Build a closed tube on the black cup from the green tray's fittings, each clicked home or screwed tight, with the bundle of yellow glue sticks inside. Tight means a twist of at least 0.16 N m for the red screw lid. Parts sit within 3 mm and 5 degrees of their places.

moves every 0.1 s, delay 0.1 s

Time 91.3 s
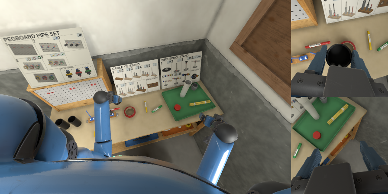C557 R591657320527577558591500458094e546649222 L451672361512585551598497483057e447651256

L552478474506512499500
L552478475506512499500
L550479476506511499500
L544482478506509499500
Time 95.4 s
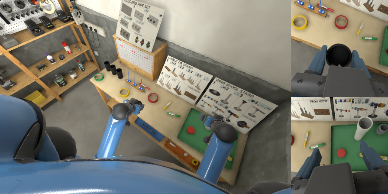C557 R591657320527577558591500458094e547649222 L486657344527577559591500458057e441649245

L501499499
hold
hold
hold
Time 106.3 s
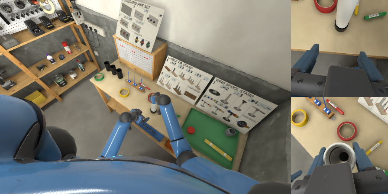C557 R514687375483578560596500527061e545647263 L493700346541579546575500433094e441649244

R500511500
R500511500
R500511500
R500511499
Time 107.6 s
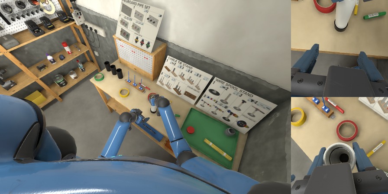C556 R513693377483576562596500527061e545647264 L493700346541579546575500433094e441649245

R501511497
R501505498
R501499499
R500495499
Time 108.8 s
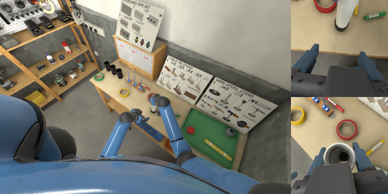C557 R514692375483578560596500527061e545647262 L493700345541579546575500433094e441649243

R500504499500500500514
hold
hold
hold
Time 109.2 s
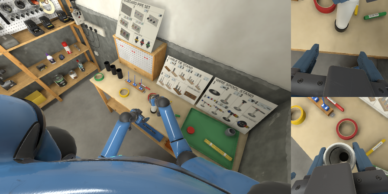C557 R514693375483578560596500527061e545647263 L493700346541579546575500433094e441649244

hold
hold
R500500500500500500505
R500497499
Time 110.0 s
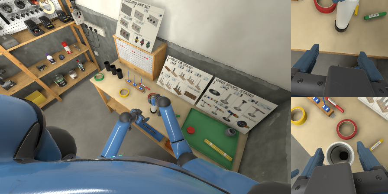C557 R514687373483578560596500527080e546647260 L493700346541579546575500433094e441649244

R511480483497499497500 L507503508503500497500
R520487478494498495500 L513506514506499495500
R528496473491497492500 L519509521509499493500
R537506468488496489500 L524511526510500491500
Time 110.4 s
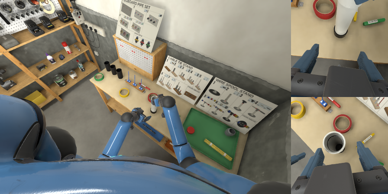C557 R523681363488584553595495530080e548649256 L498703352546572553575500434083e443650248

R544515464485495487477 L526511528511501490500
R547518462484494487500 L525510528511500491500
R548518460483494487500 L522509525509499492500
R549518460483494487500 L519507521505500495500
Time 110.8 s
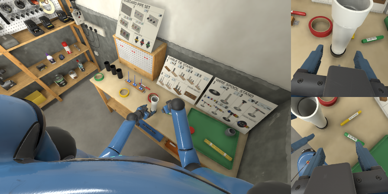C557 R543688346501595532590485541060e551650250 L509708364555556562575500434075e446651258

R549518460482494487500 L516505518503500498500
R548518459482494488500 L514504515501500499500
R548518459482494488500 L511503511
R549518462481494488500 L507501508
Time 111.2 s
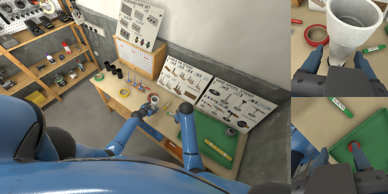C557 R564696328517598507583482553057e553650245 L516710371556553564575500434075e450651266

R550518464481493489500 L504501505
R550521470481493490500
R550524475480494490500
R551526482480494491500
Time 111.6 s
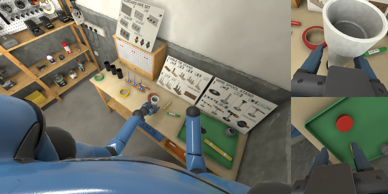C557 R586705315532593482574487566057e554650247 L517710373556553564575500434075e451650268

R550527488481494492500
R544524492484495492500
R536519494487496494500
R525513495491497496500
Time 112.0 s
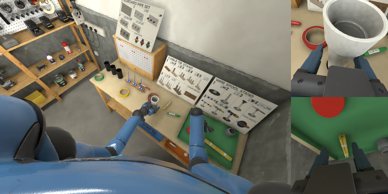C557 R605715311543582462568498573057e559648258 L517710372556553563575500434075e451650268

R514508497494498497500
R506504499
hold
hold
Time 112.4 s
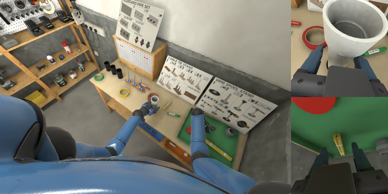C557 R609718310546579459567500574057e560647262 L517710372556553564575500434075e451650268

hold
R501502499 L501500500501500500460
R502504498 L501499500501500500460
R503508496 L500499500500500500460
R505512494
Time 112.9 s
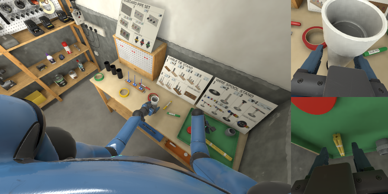C557 R610719309546579459567500574057e560647261 L517710372556553564575500434071e451650268

R506515492 L500500500500500500460
R506516491 L500500500500500500460
R505515492 L500500500500500500490
R505513493 L500500500500500500490
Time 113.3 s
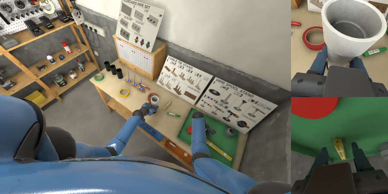C557 R612726306546579459567500574057e561647262 L517710373556553564575500434052e451650268

R504509496 L500500499500500500490
R502505498
R501502499 L500500500
hold
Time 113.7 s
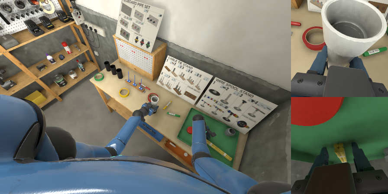C557 R614730304546579459567500574057e562647262 L517710372556553564575500434052e451650268

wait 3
R500500500500500500460
R500500500500500500460
R500499500500500500460
hold
hold
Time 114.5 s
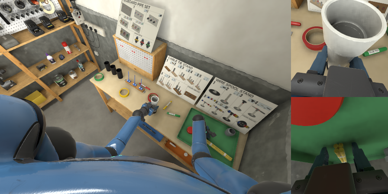C557 R614730304546579459567500574043e562647262 L517710372556553564575500434052e451650268

R500500500500500500460
R500500500500500500472
hold
hold
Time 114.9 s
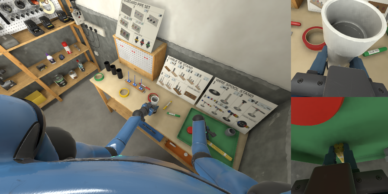C557 R614730304546579459567500574022e562647262 L517710372556553564575500434052e451650268

hold
R500498500
R499494500
R499488501
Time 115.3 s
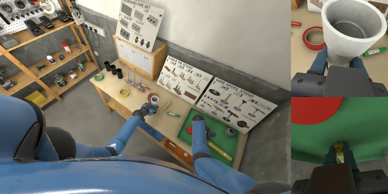C557 R614728304546579459567500574021e562647261 L517710372556553564575500434052e451650268

R498480501
R494473503501501500500
R489467508504501501500
R481464513508502503500
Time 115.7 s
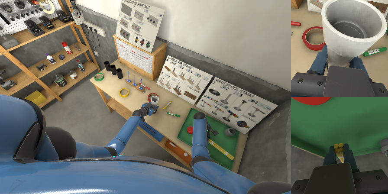C557 R611717306545581462567498574021e559648256 L517710372556553564575500434052e451650268

R473463518512503505500
R466464523515503506500
R461464527518504507500
R458464529519505508500
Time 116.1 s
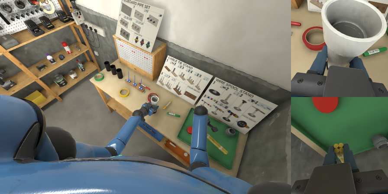C557 R596700316535591480571487569021e556650251 L517710373556553564575500434052e451650268

R457464529519506509500
R457464530519505510500
R457463530519505510500
R457462530519505511500
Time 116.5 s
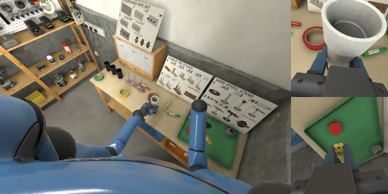C557 R577684329521598506579479558021e554650250 L517710372556553564575500434052e451650268

R457462530519505511500
R457461530518505511500
R457461530518505512500
R456460531518505513500
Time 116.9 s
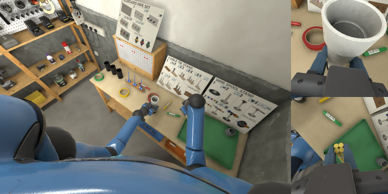C557 R558667342506595532587479545021e553649253 L517710372556553564575500434052e451650268

R456460530518505513500
R457460530517505513500
R457459530517504514500
R457459529517504514500
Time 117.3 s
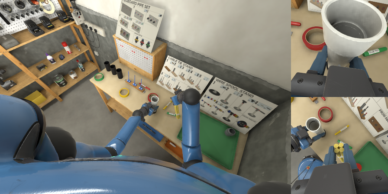C557 R539649355492583556593486534021e550648258 L517710372556553564575500434052e451650268

R457459529517504514500
R460465527515503513500
R465474523512502511500
R472484518509501508500
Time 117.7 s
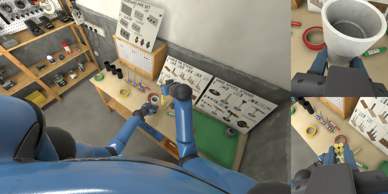C557 R522634366481566573596497527021e546646264 L517710372556553564575500434052e451650268

R480494514505501504500
R488501509502500502500
R493502505
R496502502
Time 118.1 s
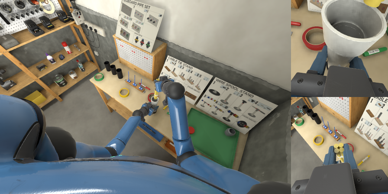C557 R515633370479562576596500527021e545646265 L517710372556553564575500434052e451650268

hold
hold
hold
R500503500
R500507500
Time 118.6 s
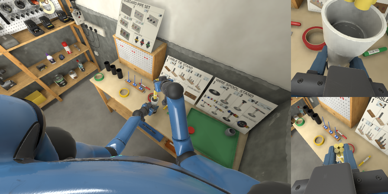C557 R515634371479562576596500527021e545646265 L517710372556553564575500434052e451650268

R501514500
R501521500
R500528499
R500533499
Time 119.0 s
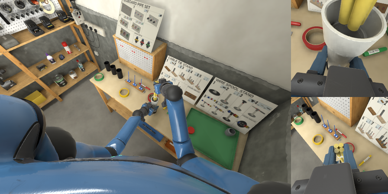C557 R515641371478562576596500527021e546647260 L517710372556553564575500434052e451650268

R500538500
R500542500
R500543499
R500543499
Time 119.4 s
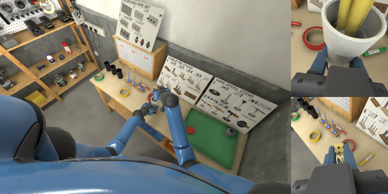C557 R515659371479562576596500527021e548649253 L517710372556553564575500434052e451650268

R500541499
R500536499
R500526499
R500515499
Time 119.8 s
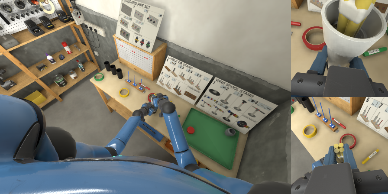C557 R515677370479562576596500527021e549650249 L517710372556553564575500434052e451650268

R500507500
hold
hold
hold
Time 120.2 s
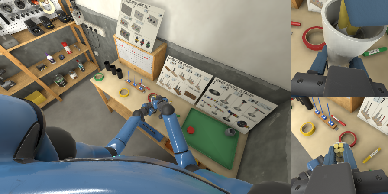C557 R515679371479562576596500527021e549650249 L517710372556553564575500434052e451650268

hold
R500499500499501500524
hold
R500500500500500500500
hold
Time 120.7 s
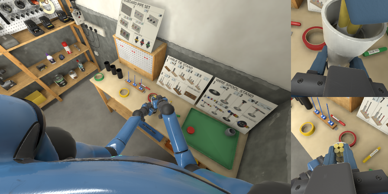C557 R515679371479562575596500526029e549650250 L517710372556553564575500434052e451650268

hold
hold
R500499499500500500521
R501497497
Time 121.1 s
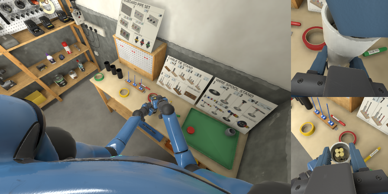C557 R515679370479562575596500526059e549650250 L517710372556553564575500434052e451650268

R502495495
R509493491500499497500
R517494487500497493500
R529498484499495489500
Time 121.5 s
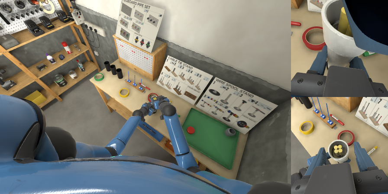C557 R519677366481563575596495529066e550650246 L517710372556553564575500434052e451650268

R540502482498493484500
R550507481497492480500
R557512481496490477500
R560514481495489475500
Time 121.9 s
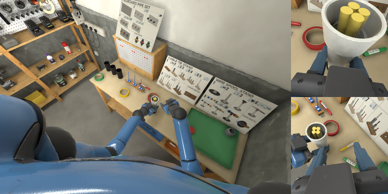C557 R540680358491571570586470542066e552651238 L517710372556553564575500434052e451650268

R560514481494489475500
R560515481493488476500
R561515481493488476528
R561514481492488476500
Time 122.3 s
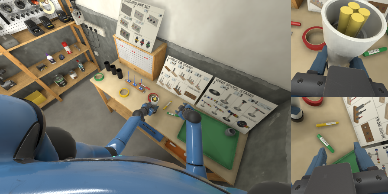C557 R567686350505578563561448560066e552651234 L517710372556553564575500434052e451650268

R561514481491488477500
R560514481491487478500
R560513481490487478500
R561513481489487478500
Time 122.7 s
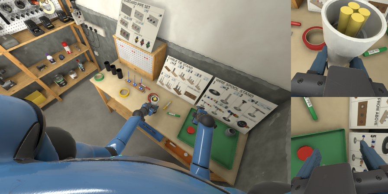C557 R594692341520581554528442577094e552651235 L517710372556553564575500434052e451650268

R561513481488487478500
R561513480488487478500
R561513480487487479500
R561512481486487480500
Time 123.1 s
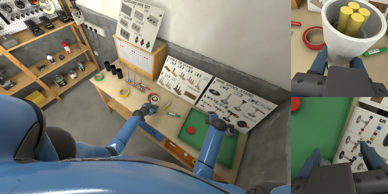C557 R621698332536581545493454588094e555651240 L517710372556553564575500434052e451650268

R561512481485487480500
R560512480484487481500
R558511481484488482500
R551509484486490484500
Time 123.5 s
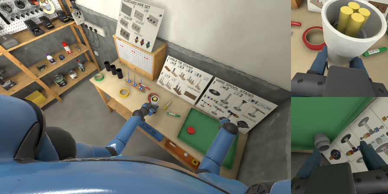C557 R647703324551579535465481592094e562650246 L517710372556553564575500434052e451650268

R542507487489492487500
R529505491492494491500
R517503494495497495500
R508501497497499498500
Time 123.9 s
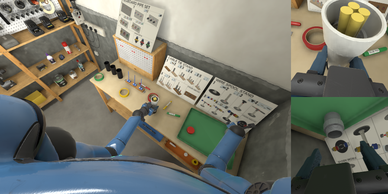C557 R660706319558575531455498589094e567649249 L517710372556553564575500434052e451650268

hold
hold
hold
R500503501
R502507501
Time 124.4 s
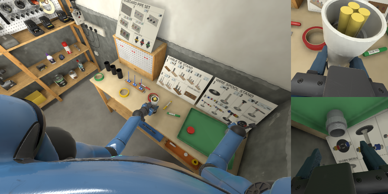C557 R661706319558576530455500589094e568648250 L517710372556553564575500434052e451650268

R504512502
R505518503
R506520503
R506519502
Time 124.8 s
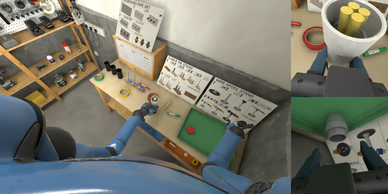C557 R663713320558576530455500589094e571647253 L517710372556553564575500434052e451650268

R504514502
R502509501
hold
hold
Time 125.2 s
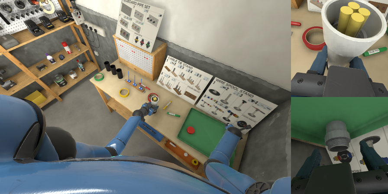C557 R665719321558576530455500589094e574646255 L517710372556553564575500434052e451650268

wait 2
R500500500500500500460
R500500500500500500460
R500500500500500500460
hold
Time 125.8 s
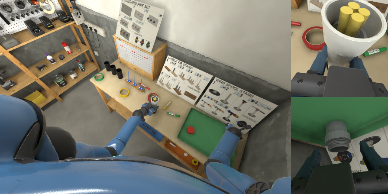C557 R665719321558576530455500589086e574646255 L517710372556553564575500434052e451650268

R500500500500500500460
R500500500500500500460
R500499500500500500460
R500499500500500500490
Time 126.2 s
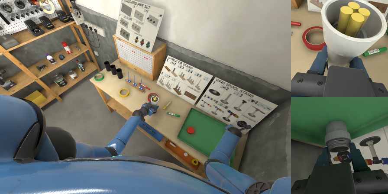C557 R665719321558576530455500589047e574646255 L517710372556553564575500434052e451650268

R500499500500500500490
R500496500500500500490
R499492500
R495486501500499500500
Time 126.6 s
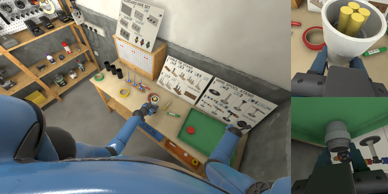C557 R665717321558576530455500589047e573647254 L517710372556553564575500434052e451650268

R489481503500497500500
R478478505499495501500
R467477508498493502500
R456478511498491502500
